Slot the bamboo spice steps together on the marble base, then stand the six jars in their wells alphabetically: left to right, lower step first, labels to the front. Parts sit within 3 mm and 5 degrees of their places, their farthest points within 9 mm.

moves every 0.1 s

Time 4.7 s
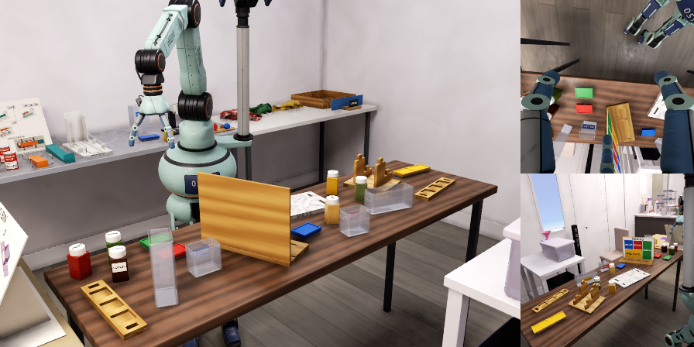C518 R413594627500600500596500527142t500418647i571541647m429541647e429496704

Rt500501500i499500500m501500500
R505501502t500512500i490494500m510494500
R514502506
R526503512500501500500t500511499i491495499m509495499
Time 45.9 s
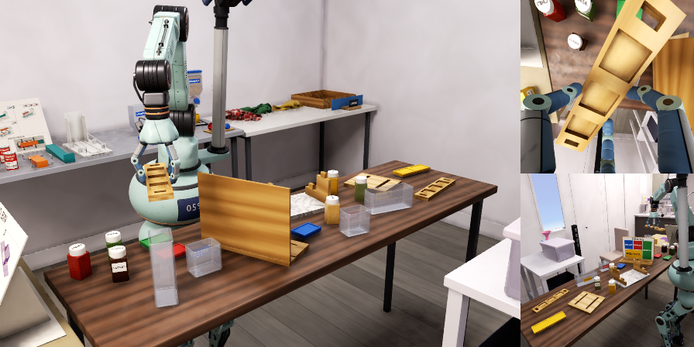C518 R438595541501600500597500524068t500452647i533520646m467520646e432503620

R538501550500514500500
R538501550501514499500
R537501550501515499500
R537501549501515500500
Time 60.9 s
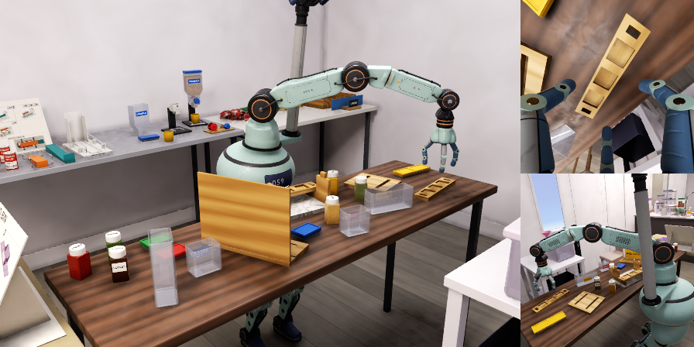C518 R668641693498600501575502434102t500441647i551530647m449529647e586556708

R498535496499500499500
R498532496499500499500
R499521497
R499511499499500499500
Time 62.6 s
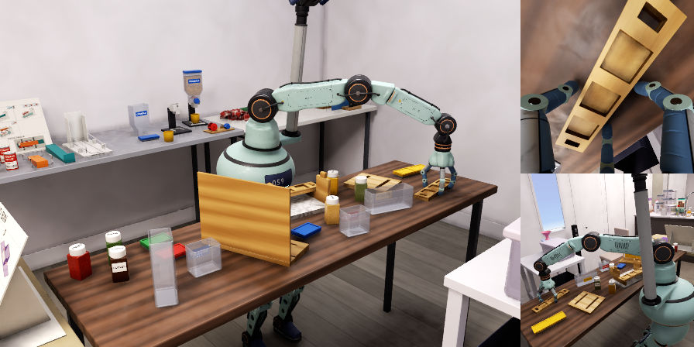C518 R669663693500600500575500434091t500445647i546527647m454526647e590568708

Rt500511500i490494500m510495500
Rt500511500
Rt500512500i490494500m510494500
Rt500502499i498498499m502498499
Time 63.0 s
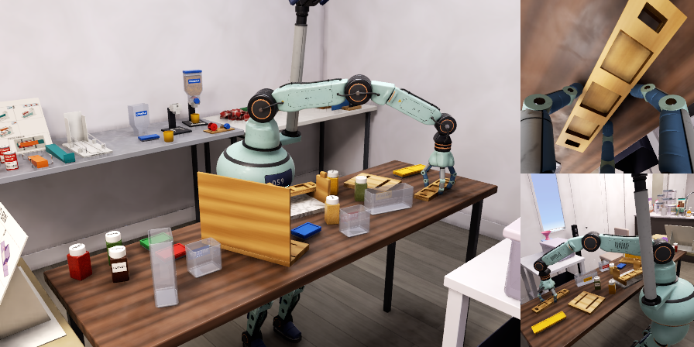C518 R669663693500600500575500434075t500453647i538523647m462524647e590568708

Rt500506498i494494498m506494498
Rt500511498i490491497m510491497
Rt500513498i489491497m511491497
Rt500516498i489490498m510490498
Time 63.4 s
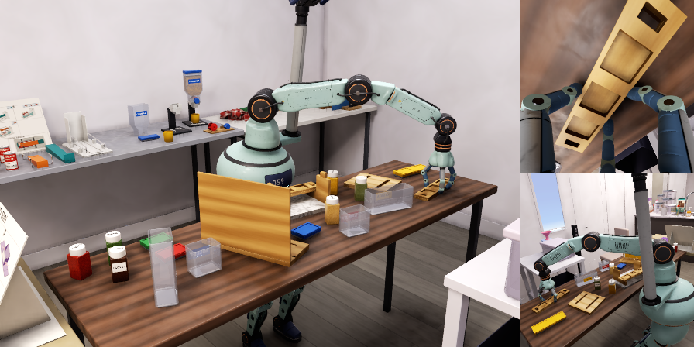C518 R669663693500600500575500434068t500453647i532522646m467522646e590568708

Ri492490498m507490498
Rt500515498i494490498
Ri495489498m505489498
hold
R500498500i496488498m504489498
R500491500
R499481499
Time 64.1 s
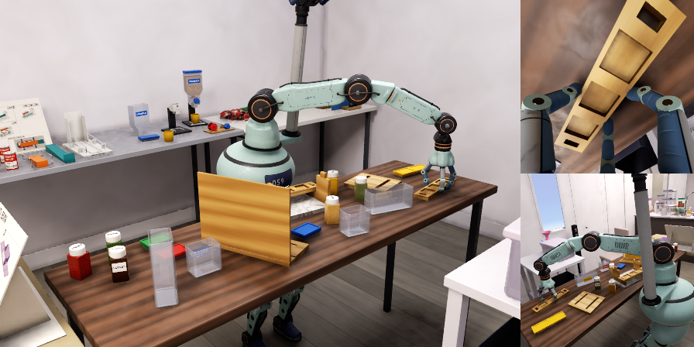C518 R669661693500600500575500434067t500452647i532521646m467521646e590567708

R496468499i497489498m503489498
R493457498
R486452495500502500500
R477453492500503500500i498488498m502489498
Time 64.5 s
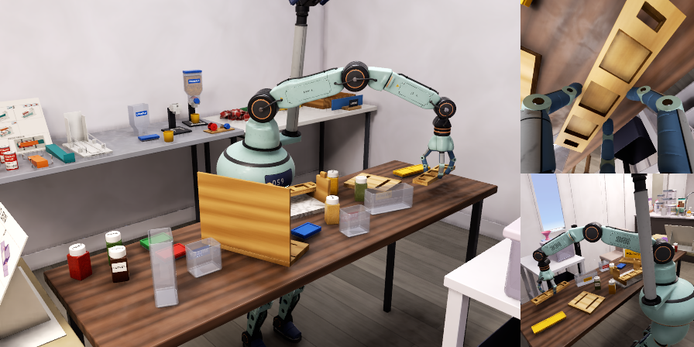C518 R666644692500600500574500433067t500452647i532520646m467520646e585553707

R468459489500503500500
R462465487500503501500
R457473485501503501500
R453481483501503501500
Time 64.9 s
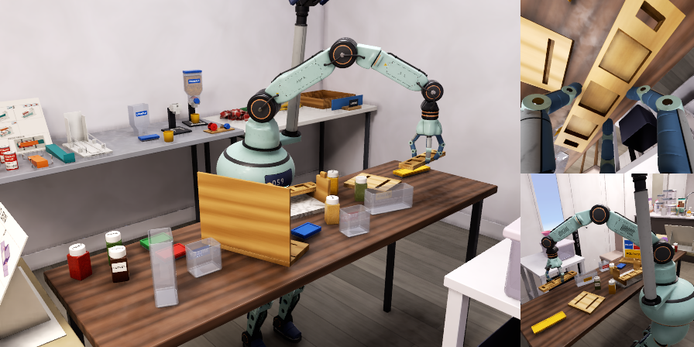C518 R650629686501600500571500430067t500451647i532520646m467520646e572531704

R451487483500503501500
R450491483500503501500
R449495482500503501500
R449497482500503501500
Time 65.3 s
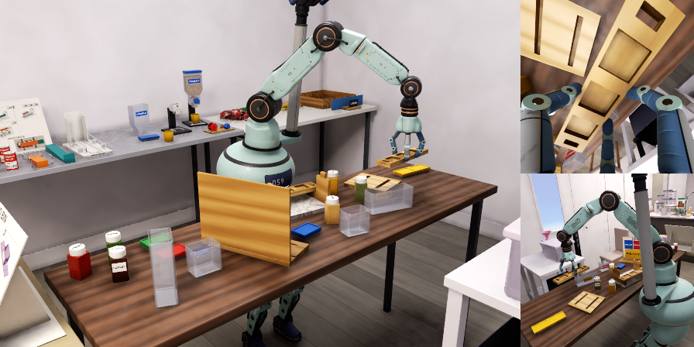C518 R628625678501600500568500427067t500451647i532520646m467520646e558517701

R449498482500503501500
R449499482500504501500
R449499482500504501500
R449498483500503501500
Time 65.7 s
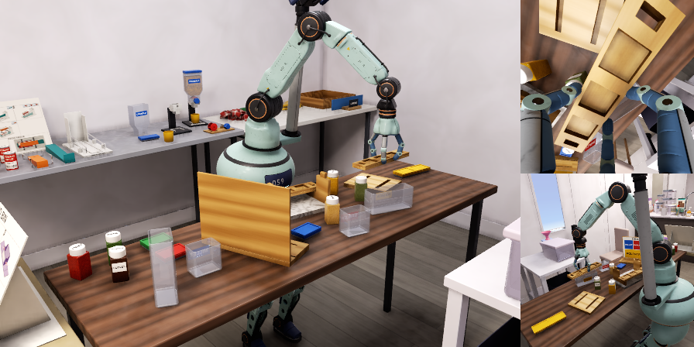C518 R606625670501600500564500423067t500451647i532520646m467520646e545508700

R449498483500503501500
R449498482500503501500
R450498482500503501500
R449498482500503501500
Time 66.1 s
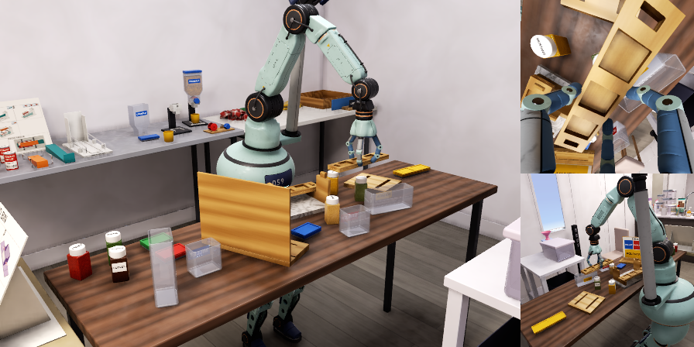C518 R584624661501600500560500420067t500451647i532520646m467520646e533502699

R449499483500503501500
R449498482499503500500
R449498482499503501500
R449499482500504501500
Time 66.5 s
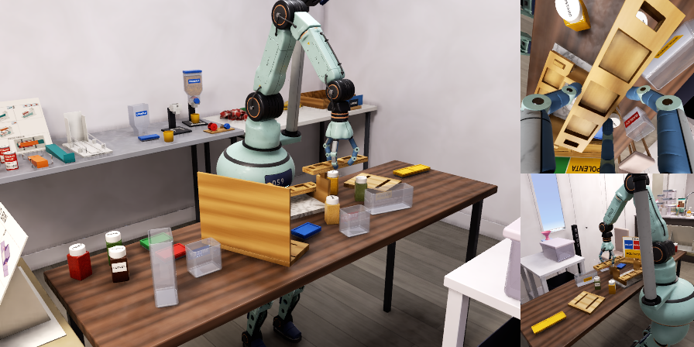C518 R562623653501600500557499418067t500451647i532520646m467520646e523499700

R449500482500504501500
R449501482500503501500
R451503483
R456505484500501501500
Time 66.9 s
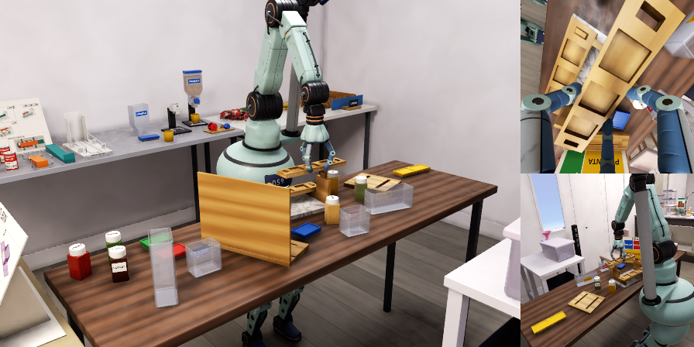C518 R540624645501600500553500415067t500451647i532520646m467520646e517498699

R467507487
R480509492
R491506497
hold
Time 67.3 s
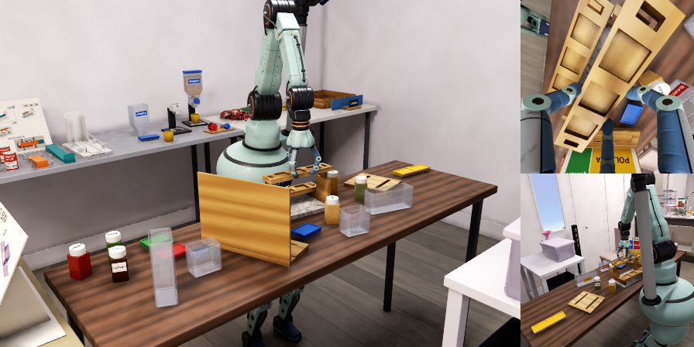C518 R530627641501600501553500415067t500451647i532520646m467520646e515499696

hold
hold
hold
R500502501
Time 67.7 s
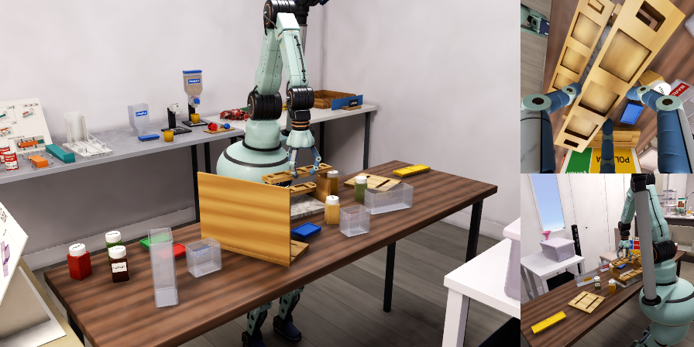C518 R530627641500600500553500415067t500451647i532520646m467520646e515499696

R500504502500501501500
R501504502501501501500
R501504502501501500500
R500505501
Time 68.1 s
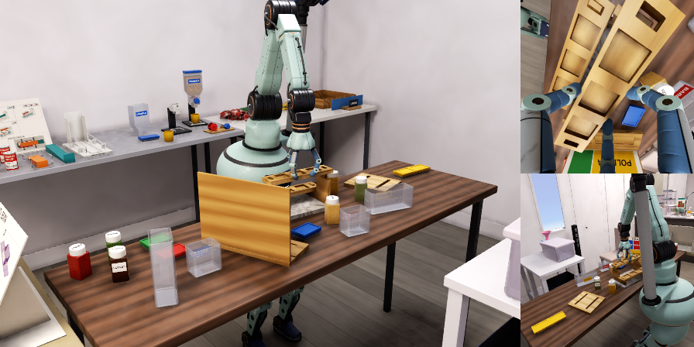C518 R530629642500600501551501414067t500451647i532520646m467520646e516499694

R500505501
R500505500
R500505500
R500506500
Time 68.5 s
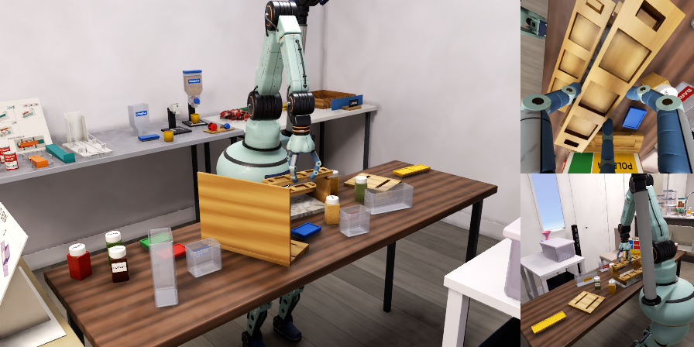C518 R530632642500600501551501414067t500451647i532519646m467520646e516500693

R500505500
R500503500
hold
hold
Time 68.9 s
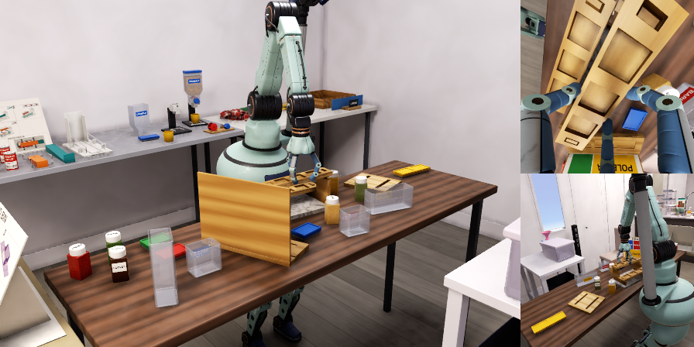C518 R530633643500600501551501414067t500451647i532519645m467520646e517501692

hold
Rt500513498i497495499m503495499
Rt500504500i500497500m500497500
Rt500499500i501500500m499500500
Rt500497500i503501500m497501500
Rt500495500i505502500m495502500
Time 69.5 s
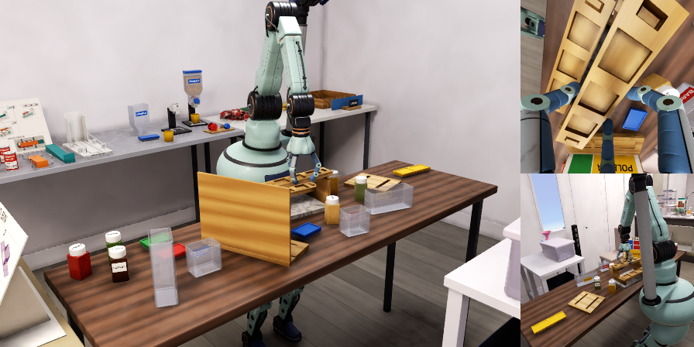C518 R530633642500600501551501414070t500448647i533520645m466521646e517501692

Rt500491500i515508501m486507500
Rt500493500i514507501
Rt500500499i510505501m491504501
Rt500504499
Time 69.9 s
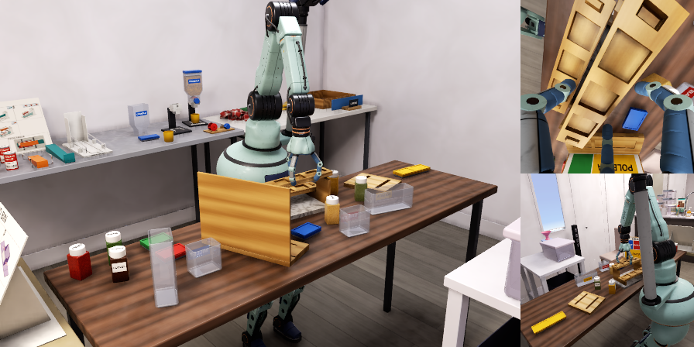C518 R530633643500600501551501414094t500441647i546527647m454527646e517501692

hold
Rt500502500
hold
hold
R500491500t500488501i511506500m490506500
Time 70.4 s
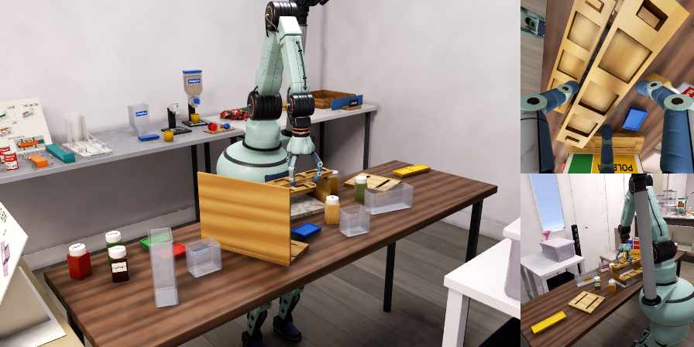C518 R530633643500600501551501414093t500445646i547528647m453527647e517501692

R500483501t500476501i521512500m479512500
R497482506t500475500i519511500
R494486512t500486500i515508499m485509499
R489492520t500493499i507504499
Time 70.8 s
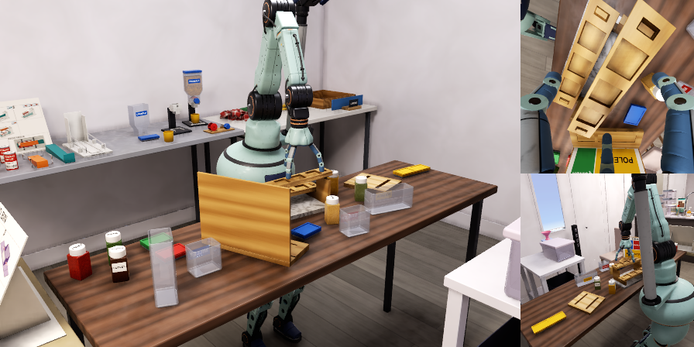C518 R528626646500600501551501414142t500420647i569540647m431540647e514497699

R487499525500499500500t500496499
R488506523
R492512517500500500500t500499500
R496514509t500501500
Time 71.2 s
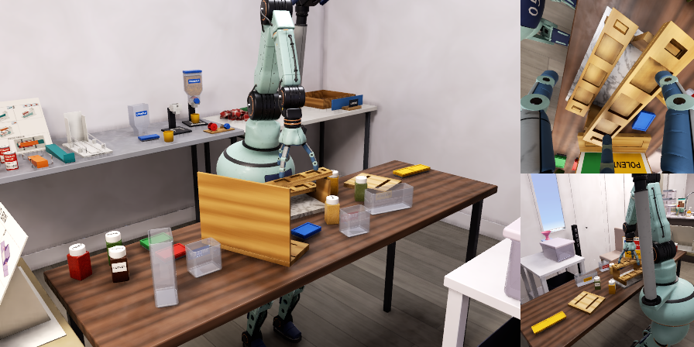C518 R524629655500600500552500414142t500417646i571541646m429541647e512495704

R498513503
R499511500
R499510499
R499510499
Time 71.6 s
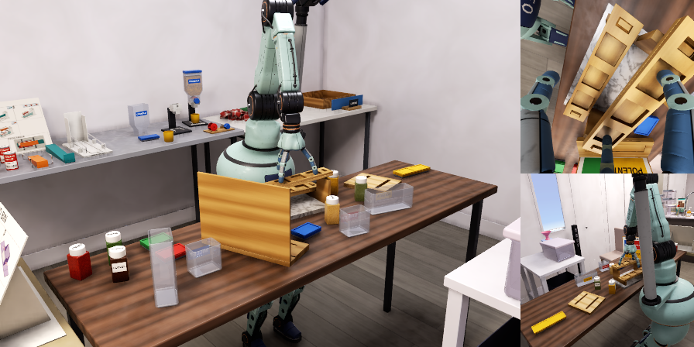C518 R523633655501600501552500415142t500418646i574542645m429541647e513497700

R500512499500500500500
R500513499i496499502
R500513500500500502500
R500512499i496499502m502500501
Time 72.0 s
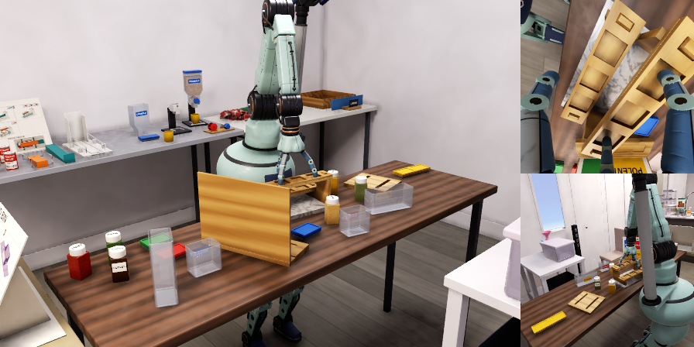C518 R523635655502600498552497415142t500418646i573542645m426542645e514497698

Ri495499502m503500501
R500510499i494498503m504499502
hold
R500507499i493498503m505498502
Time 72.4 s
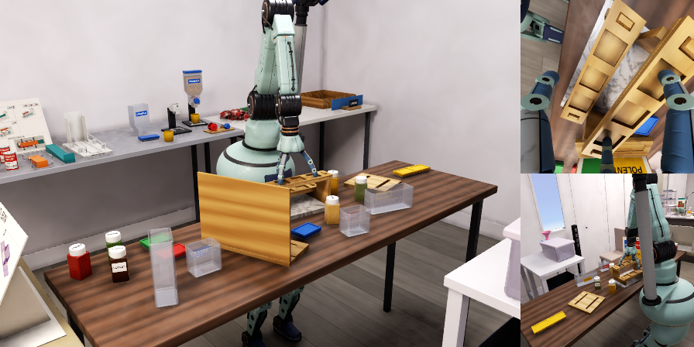C518 R523635655502600497552496415142t500418646i574542645m426542645e513497698

R500497499i492497503
R500485498t500506500i489495502m509495502
R496476495503501501500t500513501i488493501m512493501
R490473492502502501500t500512500i492495499m510494500
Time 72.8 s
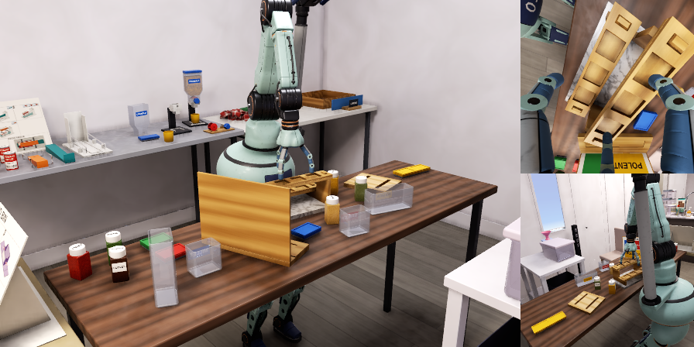C518 R522628653501600500551499414129t500427647i561536648m437536647e512496703

R480477482502506501500t500509500i493495499m508495499
R471484473503509501500t500506499i492495499m509495499
R468493470503510501500t500505500i491494500m509494500
R471500474501509502500t500506500i491494500m510494500
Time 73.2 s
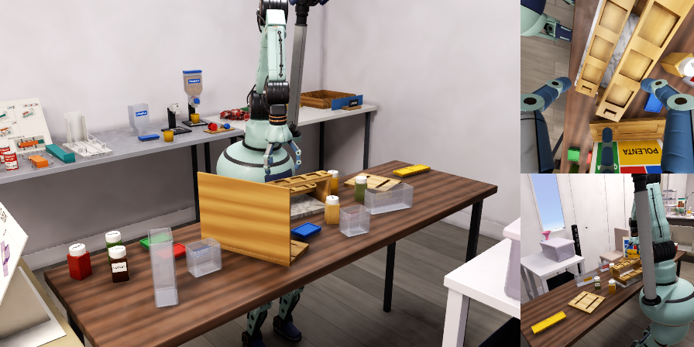C518 R510623642500600504540503408107t500435647i552530647m448530647e509496700

R482508484500505502500t500507500i490494500m511494500
R492512493t500508500i490494500m510494500
R497509497t500508500i490494500m510494500
R499503499500500500500t500508500i490494500m510494500
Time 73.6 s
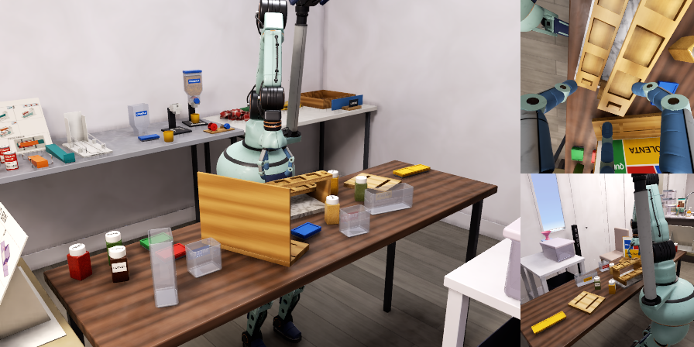C518 R506626639499600504537504407083t500445647i541523647m460523647e508498694

Rt500508500i490494500m510494500
Rt500509500i495498500m504498500
Rt500511500i495498500m504498500
Rt500512500
